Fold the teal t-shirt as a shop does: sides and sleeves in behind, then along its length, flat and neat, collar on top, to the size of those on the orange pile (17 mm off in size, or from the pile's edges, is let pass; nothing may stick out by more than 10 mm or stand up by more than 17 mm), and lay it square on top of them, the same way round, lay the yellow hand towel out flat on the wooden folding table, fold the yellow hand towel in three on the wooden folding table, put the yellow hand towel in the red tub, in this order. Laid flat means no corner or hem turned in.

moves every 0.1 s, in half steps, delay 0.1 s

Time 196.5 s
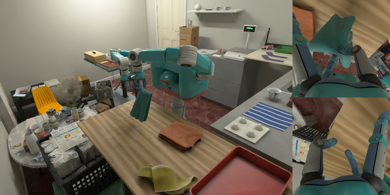C528 R451657586500600500542500409029t500478624i590500614m500521623r404500609e424605654 L481626508500600500404500474001t500503620i598500607m500489620r402500606e548570478

L530488473499524499500
L531488474500524500500e532496482
L532490473500524500500
L534490472500522500500
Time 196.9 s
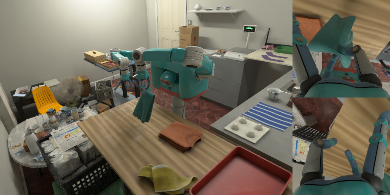C528 R451657586500600500542500409029t500478624i590500614m500521623r404500609e424605654 L488623501500600500400500495001t500503620i598500607m500489620r402500606e556570473

L534492472500522500500
L532492473500522500500
L531494474500520500500
L532494476500518500500
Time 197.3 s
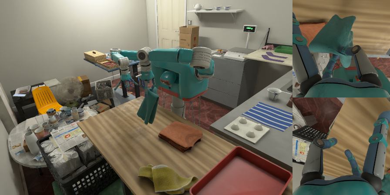C528 R451657586500600500542500409029t500478624i590500614m500521623r404500609e424605654 L494622496499600500400500509001t500503620i598500607m500489620r402500606e562571469

L531496477499516499500
L528496477499516499500
L524496482500514500500
L521496484500510500500
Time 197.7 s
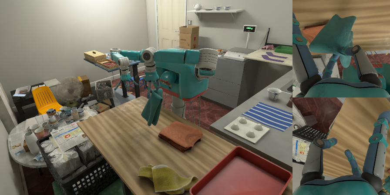C528 R451657586500600500542500409029t500478624i590500614m500521623r404500609e424605654 L500622490500600499402500522001t500503620i598500607m500489620r402500606e569573466

L514498491500506500500
hold
hold
hold
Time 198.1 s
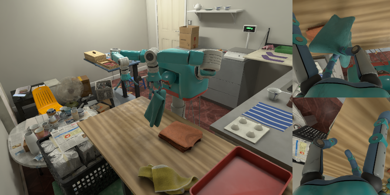C528 R451657586500600500542500409029t500478624i590500614m500521623r404500609e424605654 L503622488500600499404500527001t500503620i598500607m500489620r402500606e572573465

hold
E505499
E526496
E558492
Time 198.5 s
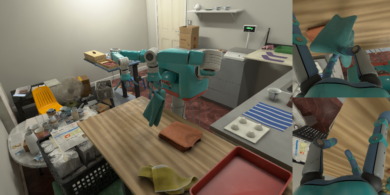C528 R451657586500600500542500409029t500478624i590500614m500521623r404500609e424605654 L503622488500600499404500527001t500503620i598500607m500489620r402500606e572573465

E592488
E616484
E623483
E613485
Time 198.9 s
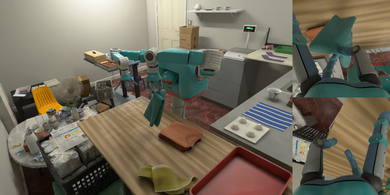C528 R451657586500600500542500409029t500478624i590500614m500521623r404500609e424605654 L503622488500600499404500527001t500503620i598500607m500489620r402500606e572573465

E587488
hold
hold
hold
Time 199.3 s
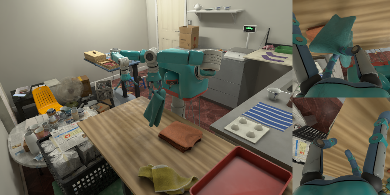C528 R451657586500600500542500409029t500478624i590500614m500521623r404500609e424605654 L503622488500600499404500527001t500503620i598500607m500489620r402500606e572573465

hold
hold
hold
hold
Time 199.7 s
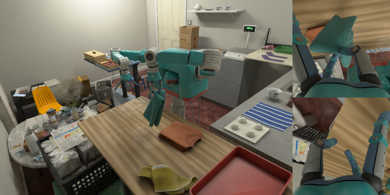C528 R451657586500600500542500409029t500478624i590500614m500521623r404500609e424605654 L503622488500600499404500527001t500503620i598500607m500489620r402500606e572573465

hold
hold
hold
hold
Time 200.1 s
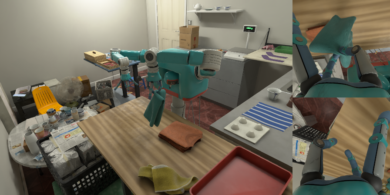C528 R451657586500600500542500409029t500478624i590500614m500521623r404500609e424605654 L503622488500600499404500527001t500503620i598500607m500489620r402500606e572573465

hold
hold
hold
hold
hold
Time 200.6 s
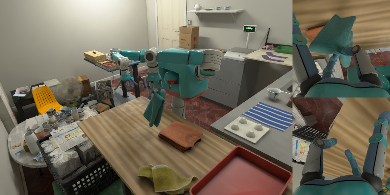C528 R451657586500600500542500409029t500478624i590500614m500521623r404500609e424605654 L503622488500600499404500527001t500503620i598500607m500489620r402500606e572573465

hold
L510496496500502500500
L520496490500504500500
L528496485500506500500
L530496485500506500500
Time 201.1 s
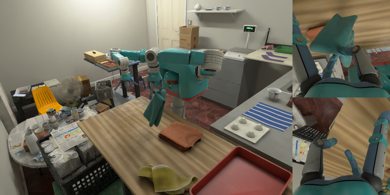C528 R451657586500600500542500409029t500478624i590500614m500521623r404500609e424605654 L504622487500600499404500528001t500503620i598500607m500489620r402500606e574574464

L532496481500506500500
L534496479500508500500
L536496479500510500500
L540496477502510500500e542502497
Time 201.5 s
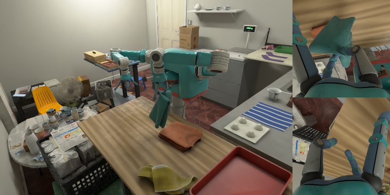C528 R451657586500600500542500409029t500478624i590500614m500521623r404500609e424605654 L511622482500600499406500533001t500503620i598500607m500489620r402500606e581575463

L541496475502508498500
L543496473500508500500
L545496473500510500500
L547496471500512500500
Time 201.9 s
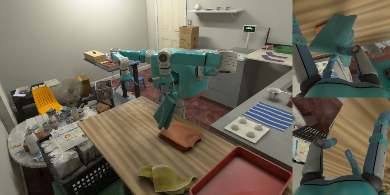C528 R451657586500600500542500409029t500478624i590500614m500521623r404500609e424605654 L520621476500600500408500540001t500503620i598500607m500489620r402500606e593577462

L547496471500512500500
L549498469500512500500
L549498469500510498500
L551496467500510498500
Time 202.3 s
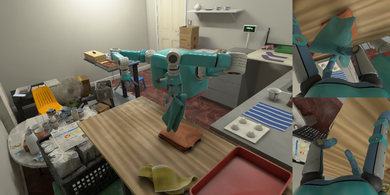C528 R451657586500600500542500409029t500478624i590500614m500521623r404500609e424605654 L531621469500600500412500548001t500503620i598500607m500489620r402500606e604579462

L551496467500512500500
L553498467500512500500
L553498467500512500500
L551496467500512500500
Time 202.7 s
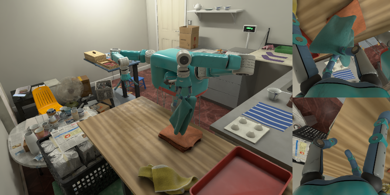C528 R451657586500600500542500409029t500478624i590500614m500521623r404500609e424605654 L542621462500600500417500555001t500503620i598500607m500489620r402500606e615582464

L551496467500510500500
L551498465500510500500
L553498463500508500500
L553500461500508500500
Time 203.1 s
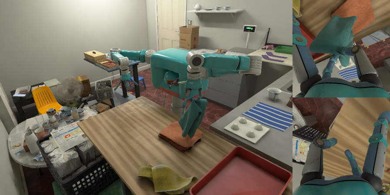C528 R451657586500600500542500409029t500478624i590500614m500521623r404500609e424605654 L551621455500600500421500561001t500503620i598500607m500489620r402500606e622584467

L551500461500508500500
L547500463498508500500
L545500465498508500500
L541500467500508500500
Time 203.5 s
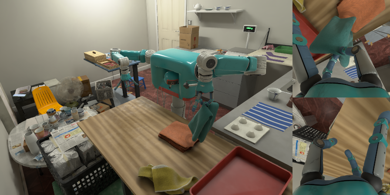C528 R451657586500600500542500409029t500478624i590500614m500521623r404500609e424605654 L562622446500600500424500566001t500503620i598500607m500489620r402500606e629585470

L537502469500506498500
L533504471500506498500
L527508475500504500500
L524514479
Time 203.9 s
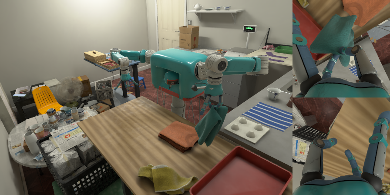C528 R451657586500600500542500409029t500478624i590500614m500521623r404500609e424605654 L571623438501600500428500570001t500503620i598500607m500489620r402500606e633587473

L520524484500502500500
L516530486
L514532488
L512528492
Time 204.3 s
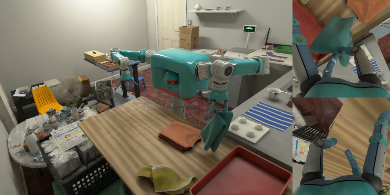C528 R451657586500600500542500409029t500478624i590500614m500521623r404500609e424605654 L575629435500600501429500570001t500503620i598500607m500489620r402500606e635587474

L506516496
hold
hold
hold
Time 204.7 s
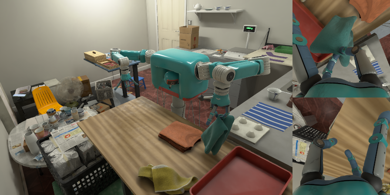C528 R451657586500600500542500409029t500478624i590500614m500521623r404500609e424605654 L576633434500600500429500570001t500503620i598500607m500489620r402500606e636588474

L502496502
hold
hold
hold
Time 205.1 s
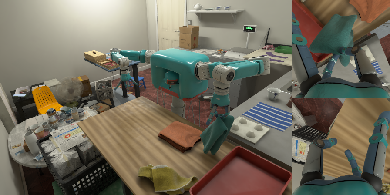C528 R451657586500600500542500409029t500478624i590500614m500521623r404500609e424605654 L576632434500600500429500570001t500503620i598500607m500489620r402500606e636588474

hold
hold
hold
hold
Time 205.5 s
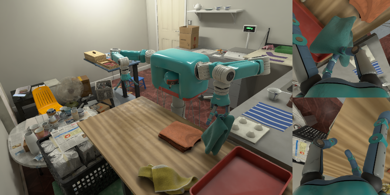C528 R451657586500600500542500409029t500478624i590500614m500521623r404500609e424605654 L576632434500600500429500570001t500503620i598500607m500489620r402500606e636588475

hold
hold
hold
hold
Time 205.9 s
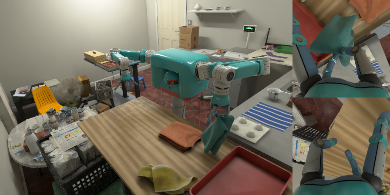C528 R451657586500600500542500409029t500478624i590500614m500521623r404500609e424605654 L576632434500600500429500570001t500503620i598500607m500489620r402500606e636588475

hold
hold
hold
hold
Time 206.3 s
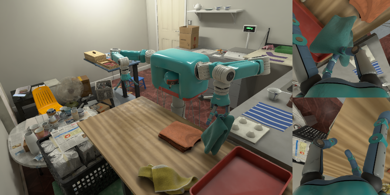C528 R451657586500600500542500409029t500478624i590500614m500521623r404500609e424605654 L576632434500600500429500570001t500503620i598500607m500489620r402500606e636588475

hold
hold
hold
hold
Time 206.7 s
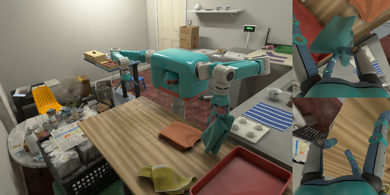C528 R451657586500600500542500409029t500478624i590500614m500521623r404500609e424605654 L576632434500600500429500570001t500503620i598500607m500489620r402500606e636588475

hold
hold
hold
hold
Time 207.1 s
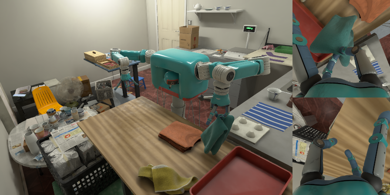C528 R451657586500600500542500409029t500478624i590500614m500521623r404500609e424605654 L576632434500600500429500570001t500503620i598500607m500489620r402500606e636588475

hold
hold
hold
hold
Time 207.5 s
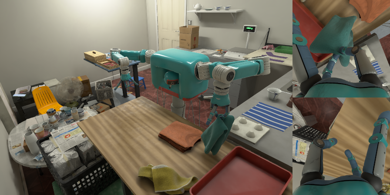C528 R451657586500600500542500409029t500478624i590500614m500521623r404500609e424605654 L576632434500600500429500570001t500503620i598500607m500489620r402500606e636588475

hold
hold
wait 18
L506500496
L510502492
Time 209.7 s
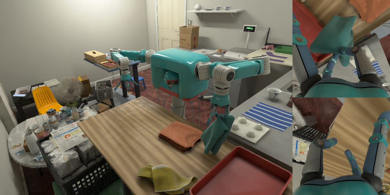C528 R451657586500600500542500409029t500478624i590500614m500521623r404500609e424605654 L576632434500600500429500570001t500503620i598500607m500489620r402500606e636588475

L514504488
L516506488500502502500
L514508490
L512508490
